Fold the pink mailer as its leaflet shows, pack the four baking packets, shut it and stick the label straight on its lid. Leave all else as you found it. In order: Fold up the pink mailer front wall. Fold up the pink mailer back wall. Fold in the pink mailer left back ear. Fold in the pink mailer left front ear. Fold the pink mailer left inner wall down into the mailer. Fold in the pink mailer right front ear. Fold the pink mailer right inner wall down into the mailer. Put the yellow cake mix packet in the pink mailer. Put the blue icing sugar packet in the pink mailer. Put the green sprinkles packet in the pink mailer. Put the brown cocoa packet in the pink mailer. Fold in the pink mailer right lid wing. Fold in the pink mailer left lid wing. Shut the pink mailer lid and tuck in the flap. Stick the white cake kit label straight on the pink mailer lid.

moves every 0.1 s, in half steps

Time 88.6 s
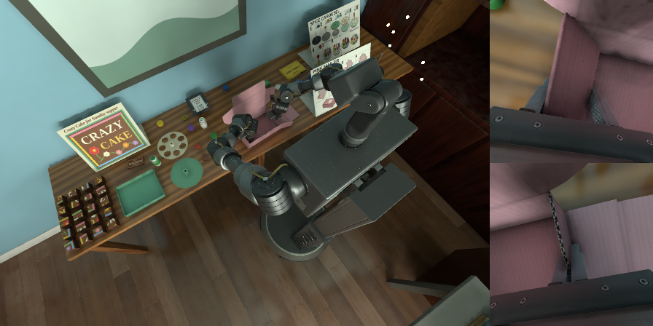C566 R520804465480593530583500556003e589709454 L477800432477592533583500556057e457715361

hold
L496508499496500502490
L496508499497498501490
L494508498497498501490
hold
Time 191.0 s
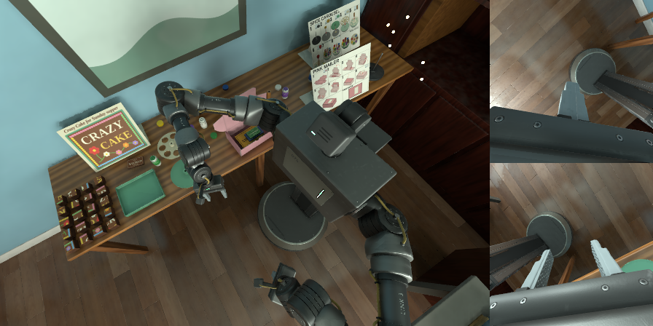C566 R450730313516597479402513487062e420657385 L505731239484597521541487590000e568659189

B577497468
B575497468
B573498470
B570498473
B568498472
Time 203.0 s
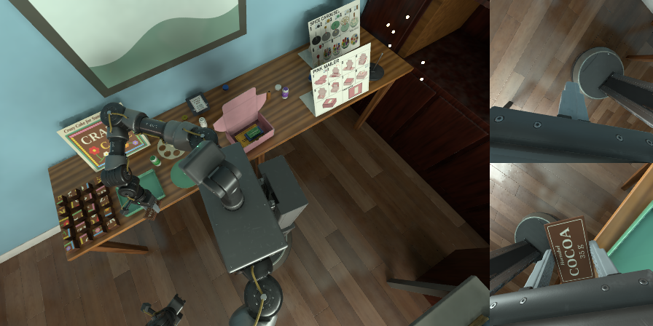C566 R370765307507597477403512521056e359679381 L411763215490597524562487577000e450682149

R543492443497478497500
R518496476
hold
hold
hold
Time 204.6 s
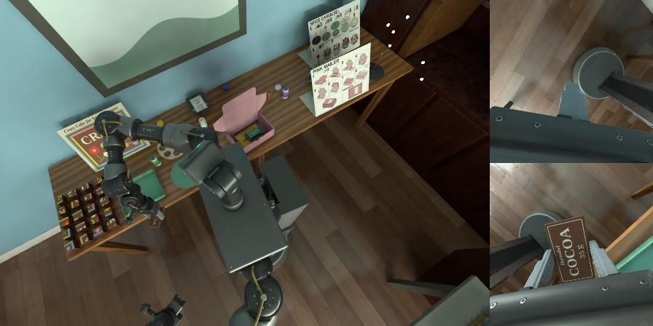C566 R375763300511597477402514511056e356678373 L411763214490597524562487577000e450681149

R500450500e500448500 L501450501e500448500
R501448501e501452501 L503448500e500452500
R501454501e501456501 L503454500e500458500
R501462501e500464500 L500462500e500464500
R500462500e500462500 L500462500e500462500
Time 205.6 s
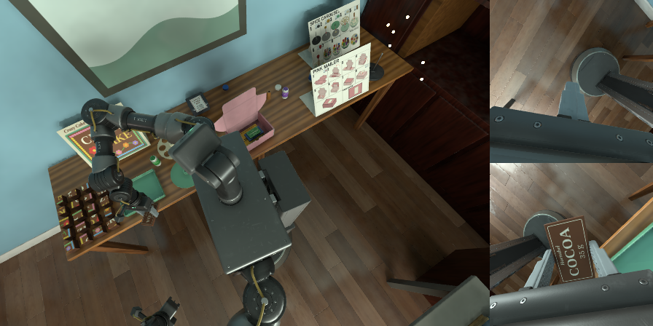C566 R375747300511597477402514511056e356662373 L411747215490597524562487577000e450665149

hold
hold
B499500499
B492500494
B480500485
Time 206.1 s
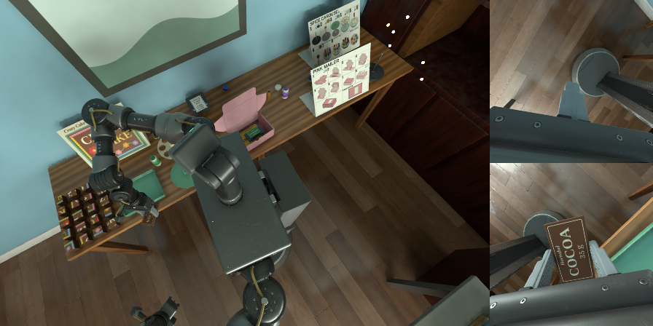C566 R376747300511597477402514512056e358661374 L411747215490597524562487577000e451665149

B466501475
B454501466
R511494509 B444502459
L509494506 B438502455
B434503451
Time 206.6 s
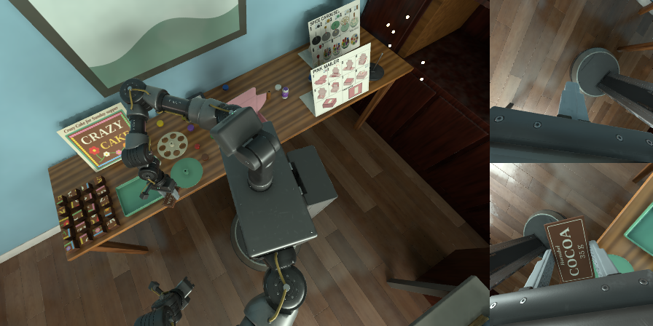C566 R400747323508597475404514524056e391661398 L425747234493597525571487569000e455665163

B434503451
B434503451
B439503456
B446502462
R498500499 B456502469
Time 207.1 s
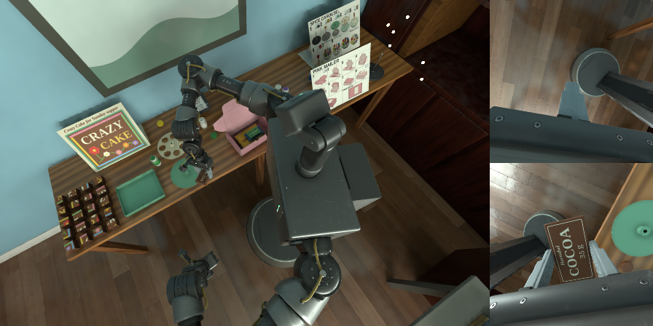C566 R437746348503597474409513539056e440661423 L446746256497597526582487556000e464665181

B468501478
L493504496 B481501487
R491504495 B491500496
B490500499
B483500500
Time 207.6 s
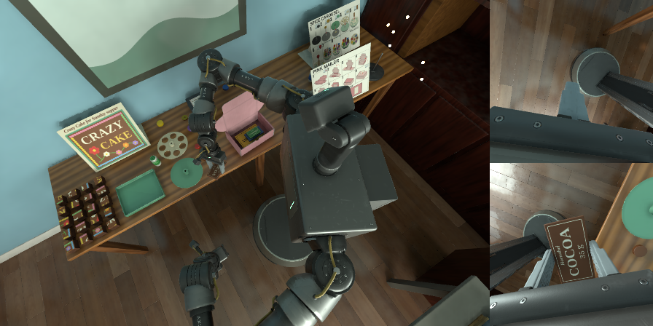C566 R448747352502597474411514543056e455661428 L453747260499597526584487552000e469665185

B482500500
B491500499
B498500494
B500500484
B500500473
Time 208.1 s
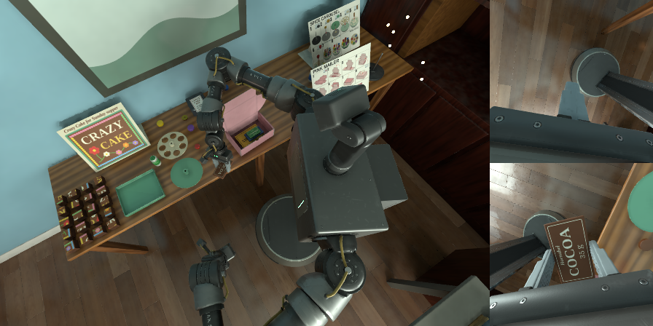C566 R454746354501597474412513545056e462661430 L458746262499596526585487551000e471665187

B501500464
R508496506 B501500455
B500500446
B499500438
L497502501 B500500432
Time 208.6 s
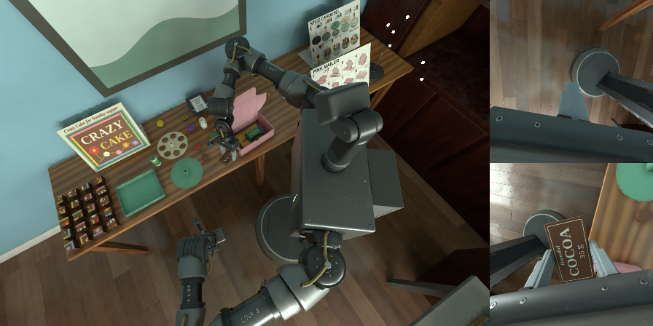C566 R463746372497597474421513559056e483661445 L451746280503597526592487536000e451665204

B500500427
L499500502 B500500421
B500500417
R506498503 B500500416
B500500414
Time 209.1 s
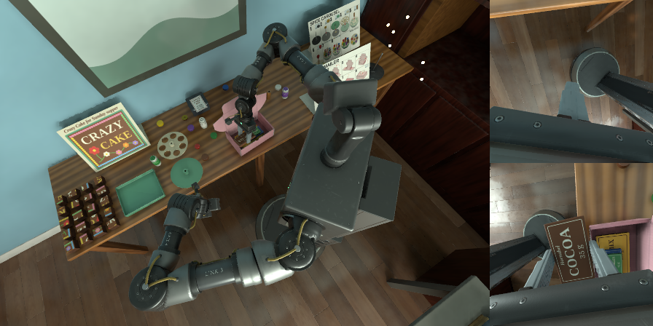C566 R483747397490597476440514579056e523661461 L446747313511597524599487509000e425665239

L500500500 B500500415
B500500416
B500500418
B500500423
B500500426
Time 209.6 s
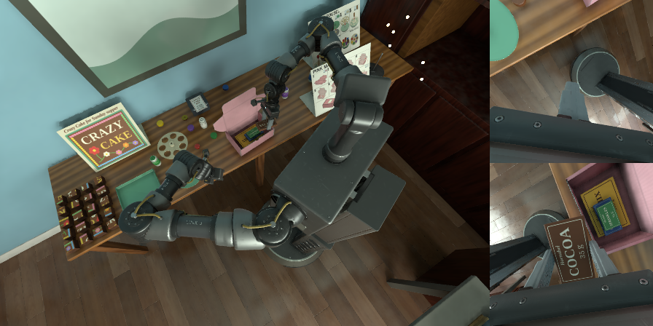C566 R512747416484597480466514593056e569661465 L451747346517597520597487479000e410665282

B500500433
B500500439
B500500447
B500501456
R496498497 L498500496 B500501465
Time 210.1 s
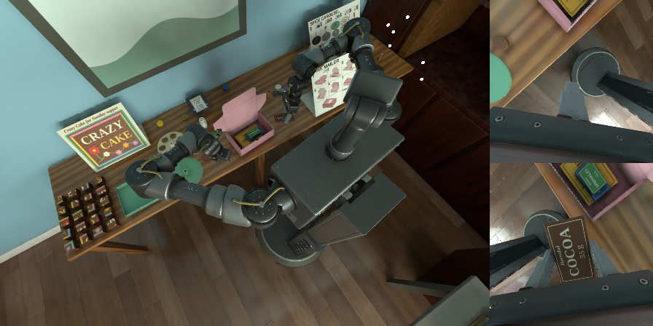C566 R534747424480597484486514598056e601661460 L461747368521597516590487459000e407665314

B500501475
B500501485
R497500499 L496500497
hold
hold
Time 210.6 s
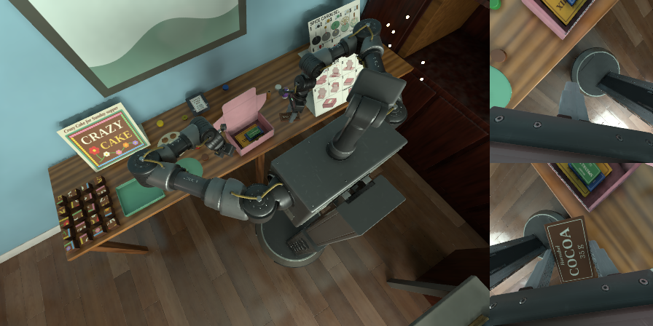C566 R540747425479597485491514599056e608661458 L463747373522597515588487455000e407665321

hold
hold
B500500500
E511501
E534504
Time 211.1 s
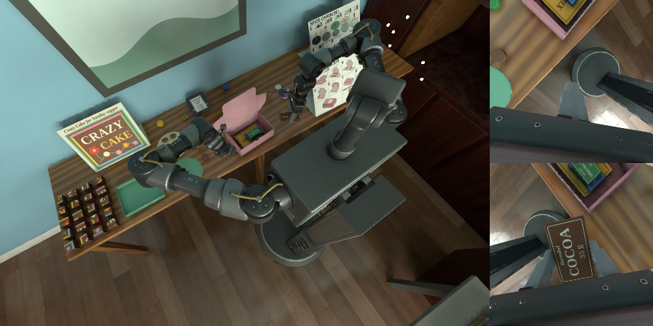C566 R540747425479597485491514599056e608661458 L463747373522597515588487455000e407665321

E567508
E601512
E629516
E646518
E649518
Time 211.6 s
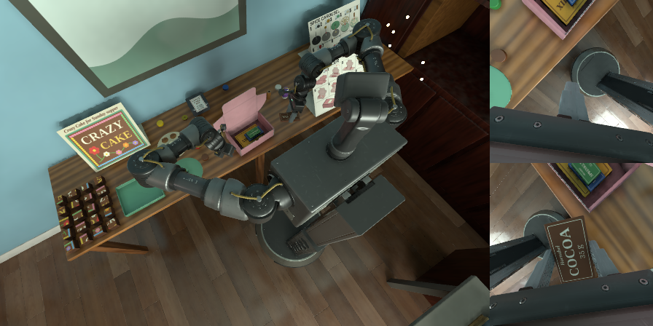C566 R540747425479597485491514599056e608661458 L463747373522597515588487455000e407665321

E639517
E617514
E584510
hold
hold
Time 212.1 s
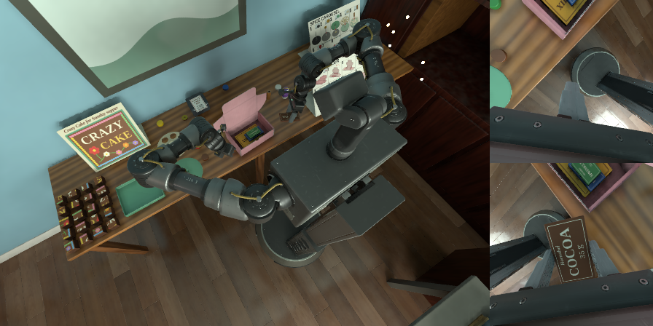C566 R540747425479597485491514599056e608661458 L463747373522597515588487455000e407665321

hold
hold
hold
hold
hold
R465520505503488499500
